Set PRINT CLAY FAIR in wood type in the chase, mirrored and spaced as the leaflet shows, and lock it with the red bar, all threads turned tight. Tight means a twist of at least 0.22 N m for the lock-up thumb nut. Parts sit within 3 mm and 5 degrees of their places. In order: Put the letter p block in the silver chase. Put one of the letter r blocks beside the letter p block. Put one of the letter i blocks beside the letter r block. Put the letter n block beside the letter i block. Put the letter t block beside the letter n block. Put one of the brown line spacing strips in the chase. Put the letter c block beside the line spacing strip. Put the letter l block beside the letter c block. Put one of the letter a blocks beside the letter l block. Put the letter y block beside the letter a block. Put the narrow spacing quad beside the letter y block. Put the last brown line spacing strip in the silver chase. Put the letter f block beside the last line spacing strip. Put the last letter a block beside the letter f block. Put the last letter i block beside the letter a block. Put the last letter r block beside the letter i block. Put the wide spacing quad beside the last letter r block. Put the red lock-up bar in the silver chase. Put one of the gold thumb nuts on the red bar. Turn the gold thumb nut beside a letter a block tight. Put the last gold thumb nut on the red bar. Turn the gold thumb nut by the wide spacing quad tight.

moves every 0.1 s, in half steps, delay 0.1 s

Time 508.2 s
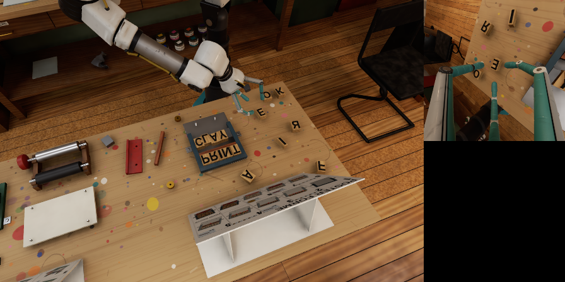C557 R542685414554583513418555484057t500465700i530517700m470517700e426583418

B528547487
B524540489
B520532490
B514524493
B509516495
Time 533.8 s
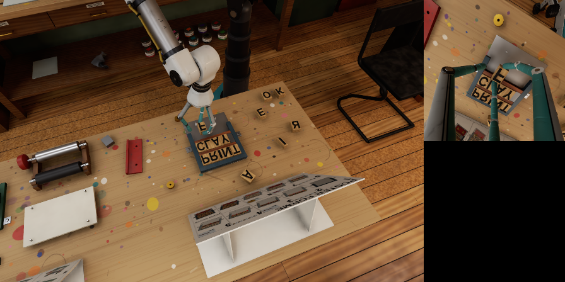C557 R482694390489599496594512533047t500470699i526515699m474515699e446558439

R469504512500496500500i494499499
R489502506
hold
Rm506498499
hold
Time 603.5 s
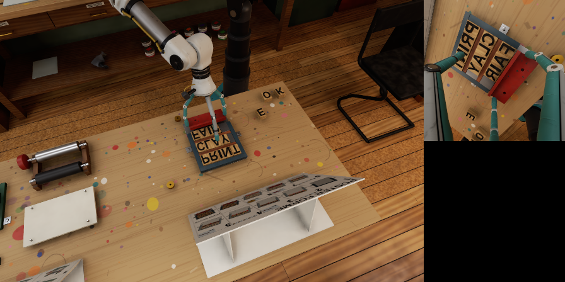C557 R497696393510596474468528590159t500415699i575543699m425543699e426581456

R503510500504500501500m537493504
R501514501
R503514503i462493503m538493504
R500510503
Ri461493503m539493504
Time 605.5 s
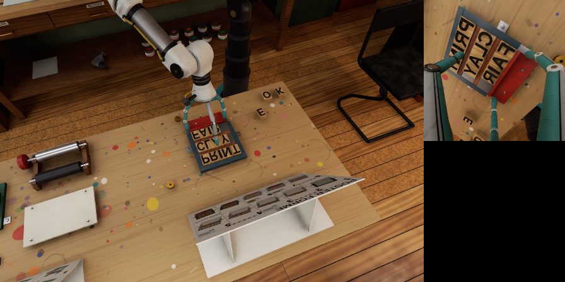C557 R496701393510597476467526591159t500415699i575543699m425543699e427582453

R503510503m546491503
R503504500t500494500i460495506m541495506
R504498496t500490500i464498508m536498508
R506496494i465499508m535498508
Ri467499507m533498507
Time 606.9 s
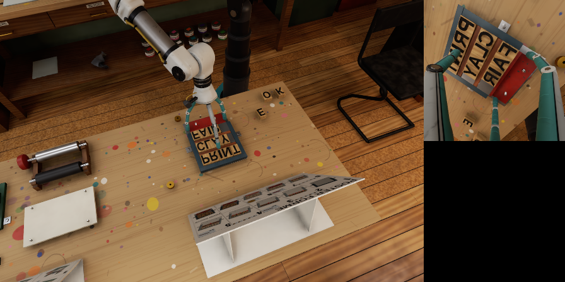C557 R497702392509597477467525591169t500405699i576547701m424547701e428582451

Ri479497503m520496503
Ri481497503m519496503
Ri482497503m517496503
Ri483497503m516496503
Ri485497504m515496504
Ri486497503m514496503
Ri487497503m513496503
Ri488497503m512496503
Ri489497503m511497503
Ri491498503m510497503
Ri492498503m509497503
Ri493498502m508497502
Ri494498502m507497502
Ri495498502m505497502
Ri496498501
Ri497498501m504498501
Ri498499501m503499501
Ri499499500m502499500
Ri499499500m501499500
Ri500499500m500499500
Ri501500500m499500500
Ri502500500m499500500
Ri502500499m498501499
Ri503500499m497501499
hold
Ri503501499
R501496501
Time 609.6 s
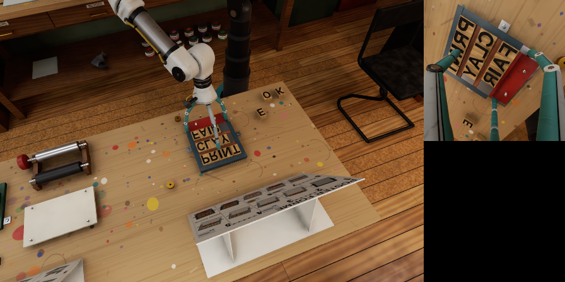C557 R497702392509597476467525591175t500405699i581546700m419547700e428582451

R503488503
R503478503
R502464504500496500500e488496519
R496454504500490503500t500503500i497499500m502499500e485494524
R485458510502472507500t500509500i492496500m507496500
R472472518503450514500t500512500i489494500m510494500
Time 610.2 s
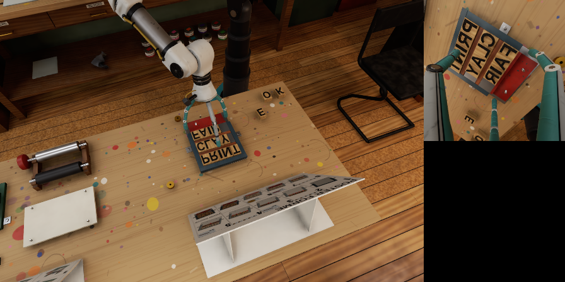C557 R496697392509597477464525590171t500408700i580546699m420546700e426581455

R454486525503420523500t500512500i489494500m509495500e489478526
R440494531504396525500t500512500i489494500m509495500e490476531
R430496536505380527500t500512500i489494500m509495500e488476536
R427496539506372525500t500512500i489494500m509495500e488478536
R426496540508368524500t500512500i489494500m509495500e488482536
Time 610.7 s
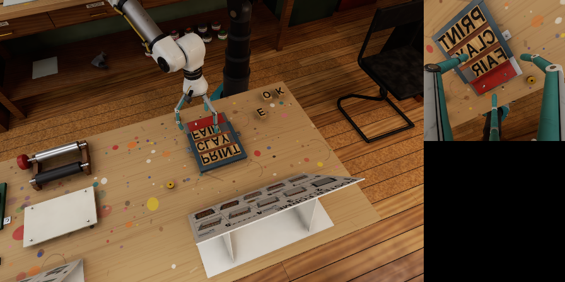C557 R486695398506599484416514552130t500429700i561535699m437537700e424575462

R427498539509368522500t500512500i489494500m509495500e487488534
R427500539510368518500t500512500i489494500m509494500e488492533
R427502539512370517500t500512500i490494500m509494500e488496530
R433506536512380511500t500512500i490494500m510494500e491502524
R444510530510396510500t500512500i490494500m510495500e492506517
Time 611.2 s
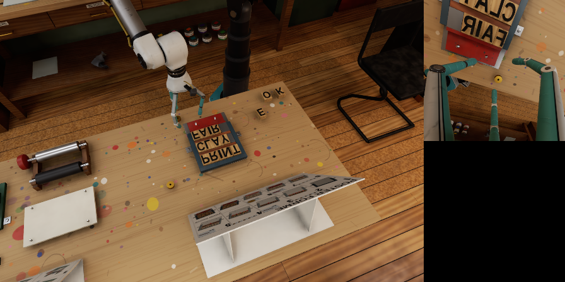C557 R470695406502600495407500464092t500450700i544526699m451528700e422573469

R460514522509424505500t500512500i490494500m510495500
R476512513506450503500t500512500i490494500m510494500
Rt500512500i490494500m510494500
R497502503t500511500i490494500m511494500
Rt500505500i496497500m511494500
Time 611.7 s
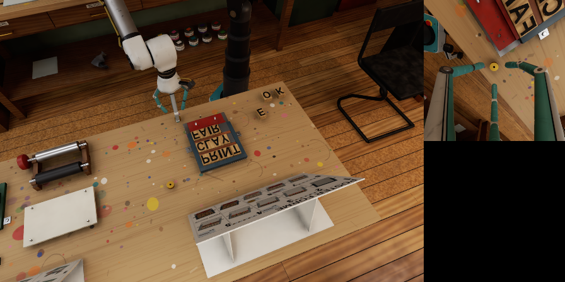C557 R463697410500600500431500428054t500470700i528516699m467519700e421573471

Rt500503500i496497500m505497500
Rm505497500
Rt500504499i495498499m504497499
Rt500509498i490494497m511493497
Rt500499500i500500501m501499500
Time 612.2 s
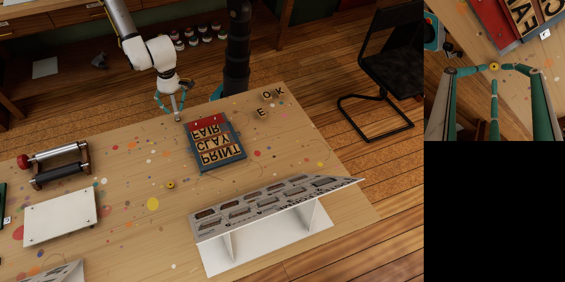C557 R463697410500600500431500427035t500477699i520512699m478512699e421573471

Ri504502501
hold
Ri502501500
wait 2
R504506501
R506516503
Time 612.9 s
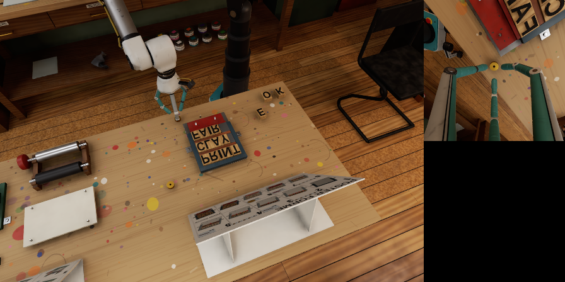C557 R463698410500600500431500427037t500475699i522513699m479512700e421573471

R507532501
R507542501t500502500i498499500m503499500
R506540503t500505500i496498500m505498500
R504532501m505497500
R501518501t500505500i496498500m504497500
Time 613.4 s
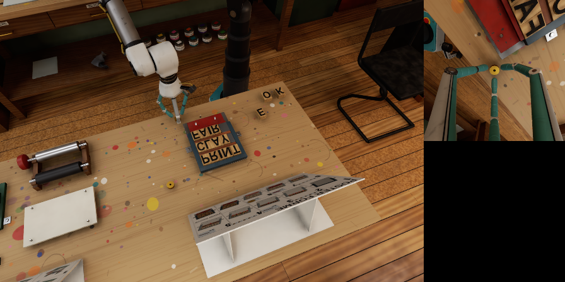C557 R464705410500600500431500427029t500479699i519511699m483510700e422576467

Rt500504500i496498500
R504498501t500503499i496498499m505497498
R504490501t500512496i486492495m516491494
R504468501t500518493i477487490m524486490e497498509
R501448501t500518494i477487491e494490521
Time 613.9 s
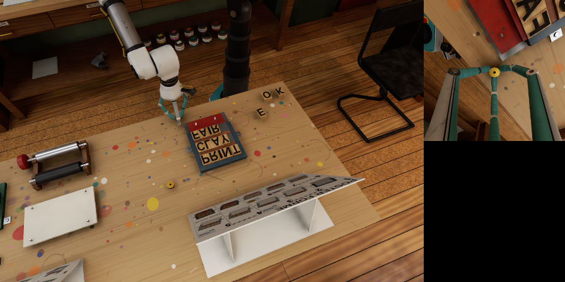C557 R464706410500600500431500427020t500484698i515509699m487507699e422576467

R501442501t500516495e494486524
R500448503i477486490m521489491e496488518
R503464503t500515495i479487491e499492510
Rt500514496m520490492e500498503
Ri480488492m519490492
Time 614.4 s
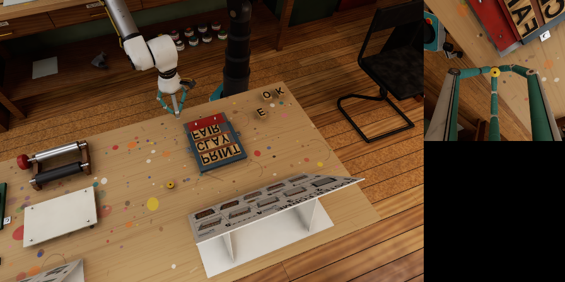C557 R464696410500600500431500427019t500485698i515509699m488507698e421573471

R501494501
Rt500513496m518490493
Rt500512496i482489493m517491493
Rt500511496i482490493m516491494
Ri483490493m516492494
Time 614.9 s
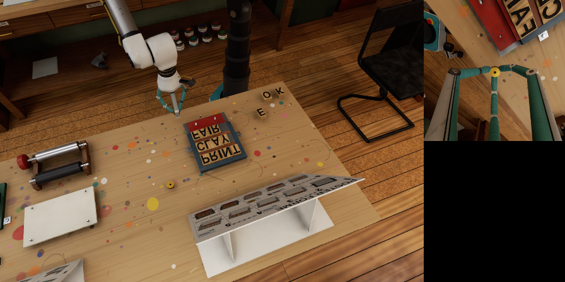C557 R464696410500600500431500427019t500484698i516509699m488507699e421573472

R506498500499496501500
R510496498499490501500t500512496i481489492m517491493
R520496494500470500500t500513496i479488492m519490493
R536496488500446500500i478488491m519490492
R552496480500418500500e512524456
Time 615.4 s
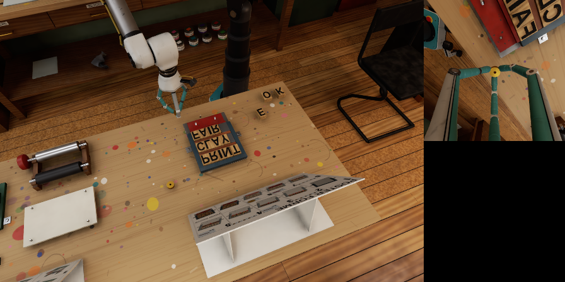C557 R465696410500600500438500421019t500484698i516508699m488507699e422573470

R567498473500394500500i480489492m519490493e516528446
R574502471500382500500e521532437
R573510473500382500500e525530433
R562514476500398500500m518491493e524528440
R546518483500426500500t500512496i481490492m517491493
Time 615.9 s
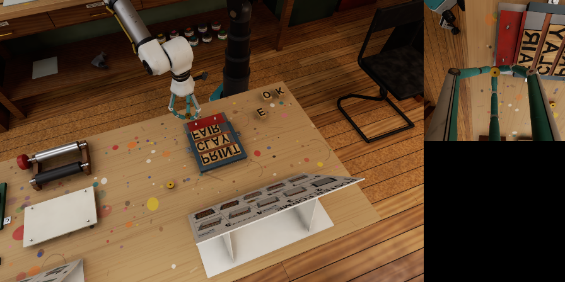C557 R478697404500600500507500400019t500484698i516509699m488507699e425578458

R528516491500454500500
Rt500511497i482490493
R508502500i481489493
Ri481489492
Ri482490493m516492494
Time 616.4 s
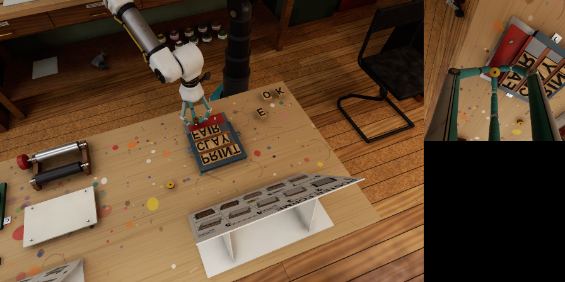C557 R483699402500600500534500406019t500484698i516508699m488507699e427579454

R501498501
Rt501511497i483491494m515493494
hold
Rt501510497i484492494
Rt501509497m514493495
Rt501509497i485492494m513493495
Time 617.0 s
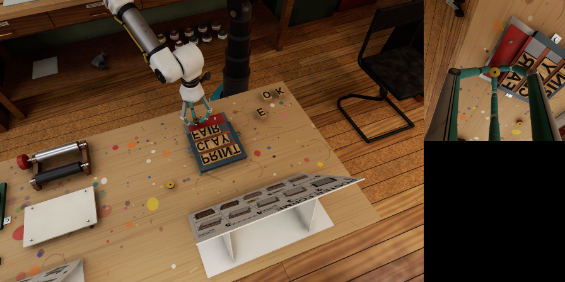C557 R483699402500600500534500406019t500484698i516509699m488507699e427579454

Rt501509497
hold
Rt501509497i483492494
Rt501510497i483491493
R500498503499498499500t501510497i482491493m514493494
R499498501500498497500t501510497
R497498503498500496500t501510497m515492494
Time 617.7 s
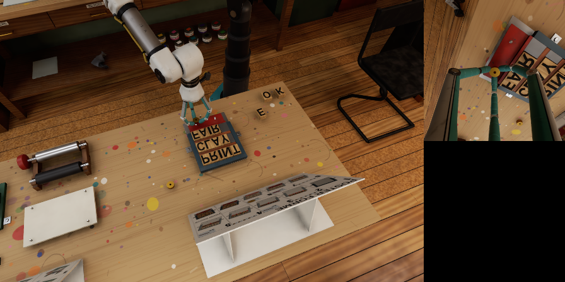C557 R482699402501600500534499406019t500484698i515509699m487507699e427579455

R497498503500500494500t501511497i482490493m516492494
R499502504t501511497i481490493
R500504503t501511497
R501508501500500500500t501511497i483490493
R501508501t501510497i483491494m515492495
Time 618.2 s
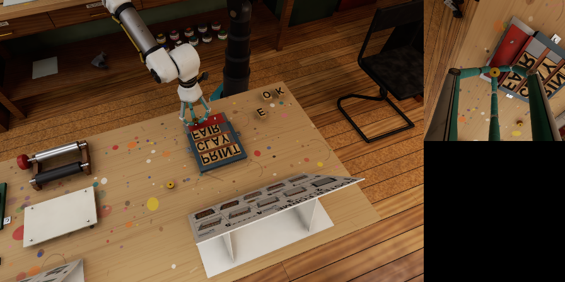C557 R482701402503600500534499406019t500484699i515509699m487507699e426580456

R501506501
Rt501509497i484492494m514493495
Rt501509497i485492494m513493495
Rt501508498i486492495m512494496
Rt501508498
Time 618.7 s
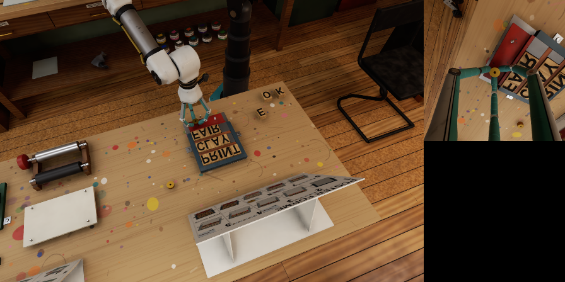C557 R482701402503600500534499406019t500484699i515509699m487507699e426580455

Rt501508497i485491494m513494495
Rt501508498i486492495m512494496
Rt501508498i487493495
Rt501508497i484491494m513494495
Rt501508498i486492495m512494496
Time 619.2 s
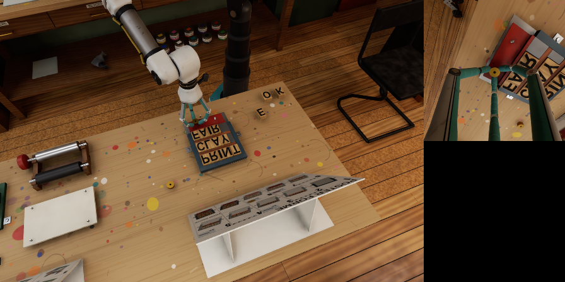C557 R482701402503600500534499406020t500484699i515509699m487507699e426580455

hold
Rt501509497i484491494m513494495
R501500501500504500500t501514495i479487491m520490492
R503502503500510500500t501516494i477486490m523489490
R503504503500534500500t501516495i476486490m523488490
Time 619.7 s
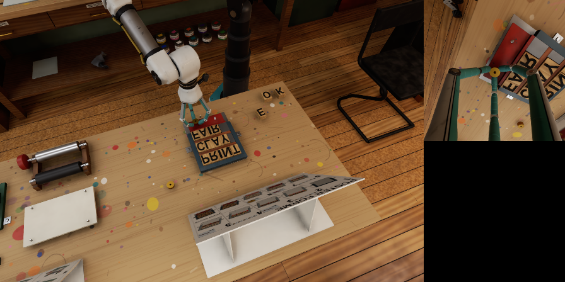C557 R482702402503600500532499405019t500485698i515509699m488507699e426580455

R503502503503572500500t501515495i476486489e504508493
R503502503503610500500t501515495
R504500501504638501500t501515495i475486489e503506491
R504498501504650501500
R504498501504656498500t501515495i475488490e504502493
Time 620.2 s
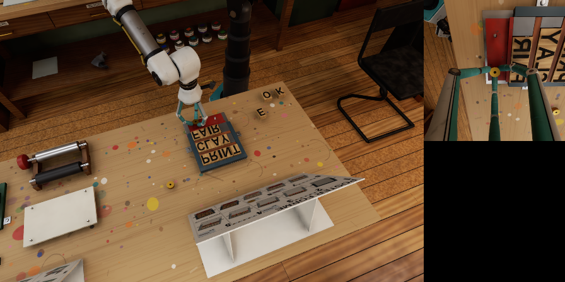C557 R482702402502600500462501408018t500485698i516508699m488508698e427580454

R503500500504658498500
R503500500503658500500e503502494
R501500499504658501500
R501498499504658501500e504502493
R500500497503658500500t501515495i474488489m521488491
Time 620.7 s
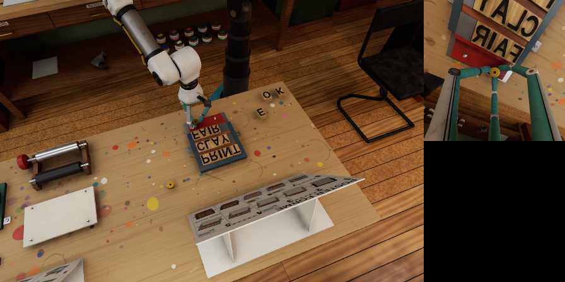C557 R483702403503600501400503503018t500484698i516508698m488507699e428579454

R500500497503658500500t501516495e504500496
R499500499503658500500t501516495m521488491
R499500499506658500500t501516495e504498493
R499500499506658500500t501516495
R497500500504658501500t501516495e504498493
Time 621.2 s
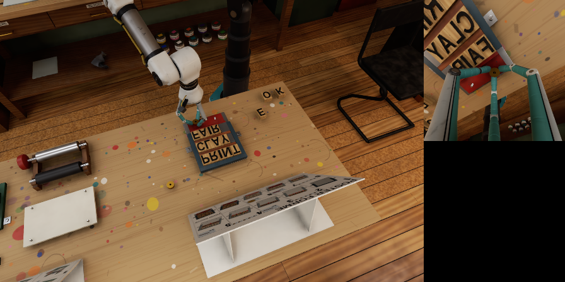C557 R483702402504600501448501586018t500484698i514509698m487507699e428577453

R497500500504658501500t501516495
R496500502504660501500t501515495i476486490e504496496
R496500502504660501500t501515495
R497500503504658501500t501515495e506492494
R497500503506658500500t501515495
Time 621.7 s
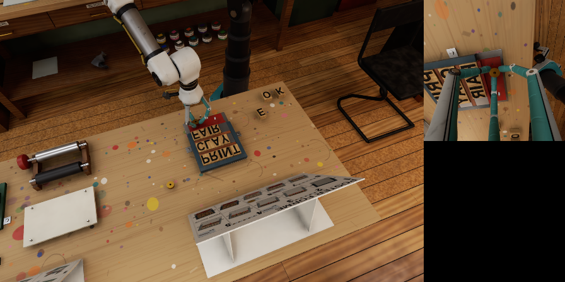C557 R483702402503600500554498584018t500485698i514509698m487507699e429575452

R497500503506658500500t501515495e504498493
R497500503506658500500t501515495m522489491
R499500504506658500500t501515495i476487490
R499500504504652501500e508490491
R500500506504642501500
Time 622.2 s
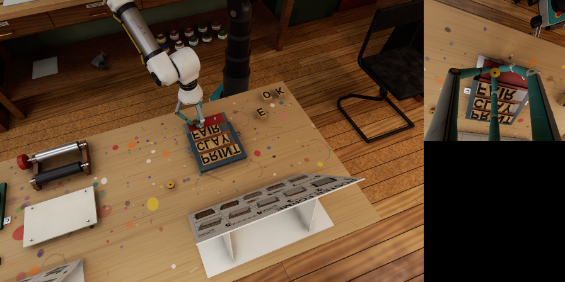C557 R482703402504600499599496490018t500485698i515509698m487507699e431572451

R500500506504614501500
R500498506503574500500
R502498504501538499500t501507498i488493496m511494496
R502496504t500499500i500499500m500500501
R502494504500492500500i501500500m499500500e496510502
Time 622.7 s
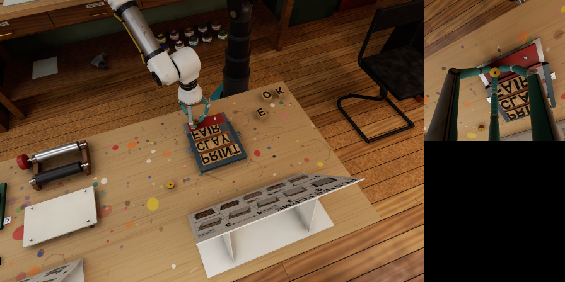C557 R482702402503600499581497441021t500483698i516509699m486508700e432571450

R502492504500464500500t500499500i501501500m499500500e494512503
R502492504497428500500t500498500i501501500m499501499e493514504
R501494501497392500500t500497500i502501500m499501499e492518503
R500496503496364502500i502501500m499502499
R501496501496350502500m499501500e493518502
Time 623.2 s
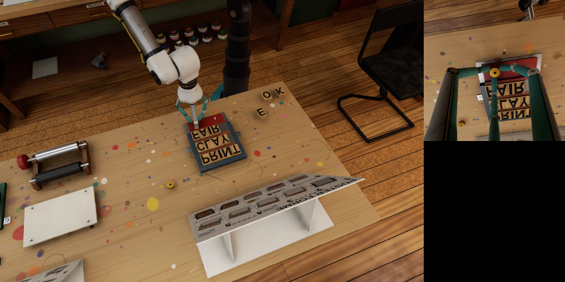C557 R482702402503600500600497500028t500480698i519511699m483510699e430572452

R501498501494344500500t500499500m497502500
R501496501494342500500t500498500e494520503
R500498503494342500500
R501498501496342502500t500498501e496518502
R501498501496342502500i501501501m499500501
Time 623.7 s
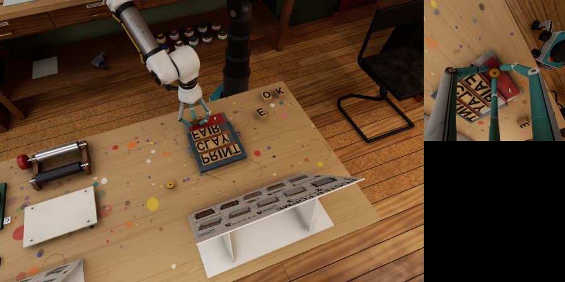C557 R482702402503600500555498584031t500478699i519511699m481512699e429575453

R503498500496342502500e494518500
R501496501496342499500i501501500
R503498503496342499500e496516502
R501498501496342499500
R503498503494342500500e497514500
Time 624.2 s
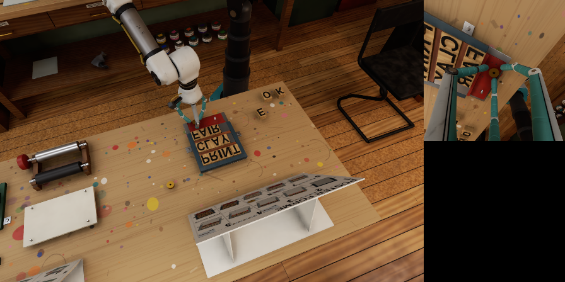C557 R482702402503600501449501586034t500477699i520512699m480512700e428577454

R501496501494342500500t500499500
R502496504494342500500e496514502
R500498503494344500500
R501498501494344500500e497514500
R501498501494342500500
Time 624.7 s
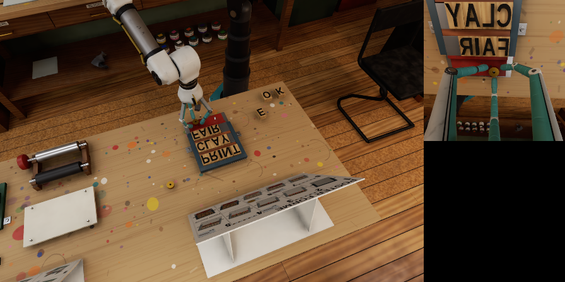C557 R482701402503600500402503483034t500476700i520512699m480512700e427578454

R501498501496342502500e499514499
R501498501496342502500
R503498503496342502500e497514500
R501496501496342499500
R503498503496342499500e497512500
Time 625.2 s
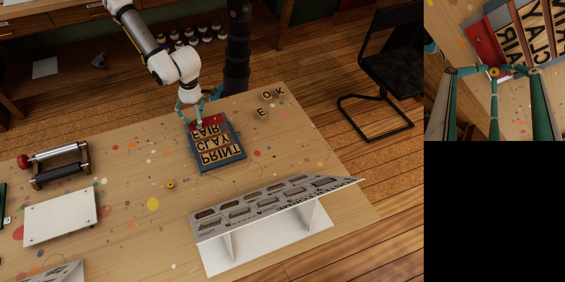C557 R482701402503600500461501408034t500476700i520512699m480512700e426580455

R501500501497356500500
R501502501496376502500
R501502501497412500500t500505500i496498500m505497500e500510497
R502504504497448500500
Rt500505500i496498500m505497500
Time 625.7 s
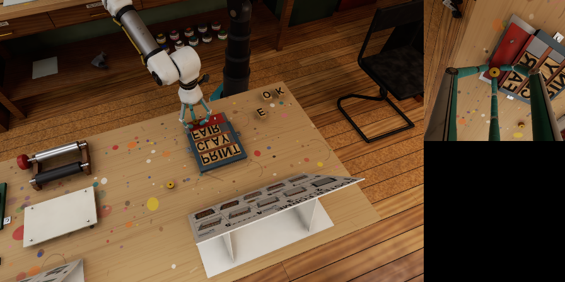C557 R482702402503600499539498408026t500480700i517510699m483509700e426581455

Rt500504500i496497500m503498500
Rt500502499i497497499m504498498
R501498501t500507497i490493496m512494495
Rt500514494i481489492m520489491
Rt500517494i477486490m523486490
R501496501500504500500t500512496i483489493m517490493
R501496501501526501500t500510497i486490494m515491494
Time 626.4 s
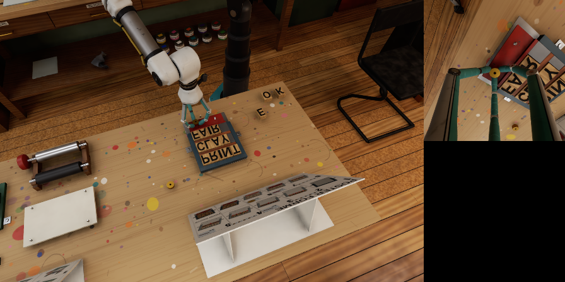C557 R482703402503600499542498409019t500485698i514510699m487508699e426581455

R501496501503552500500
R503496503503592500500e503502494
R503498503503624500500i484492494m514489495
R503498503503644500500e504502496
R503498503506654500500
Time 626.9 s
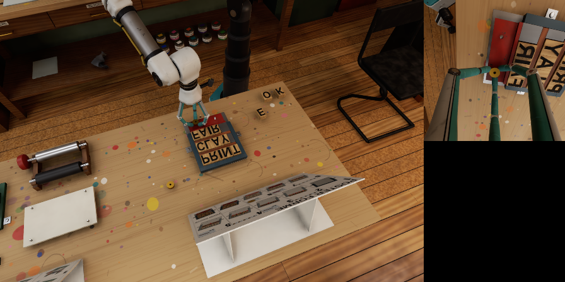C557 R482703402503600499470500405019t500484698i515508699m487508699e427580455

R503498503506656500500e504502493
R501496501506658500500i484493494m513489494
R503498500504658501500e501502493
R503498500503658500500
R503498500503658500500e503502494
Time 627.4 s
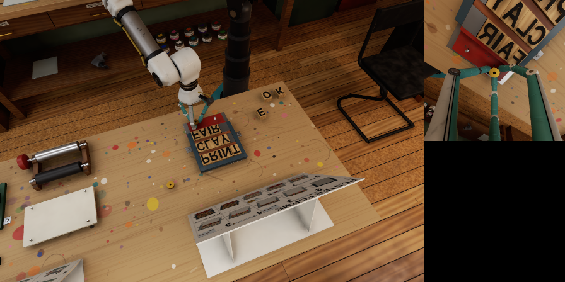C557 R482703402503600500404503473019t500484698i514508698m486507699e427579454

R501498501503658500500
R501498501506658500500t500513496i484491494m517488493e504500496
R501498501506658500500t500515495i481489493m519487492
R503496500506658500500t500513496i484491494m517488493e504500496
R500496500504658501500t500515495i482489493m519487492
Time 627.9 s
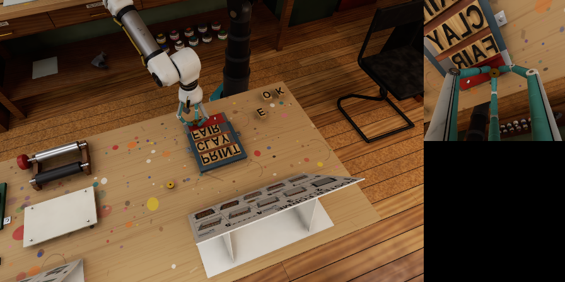C557 R483703402503600501442501581019t500484698i514509698m486507699e428578453

R500498500504658501500t500511496i487492495m514489494e503500494
R500498500504658501500t500512496i486491495m516488493
R500498500504658501500t500514496i483490494m518487492e503498494
R500498500504658501500t500516494i480488492m521486490
R500498500504658501500i479487491m522485489e503496494
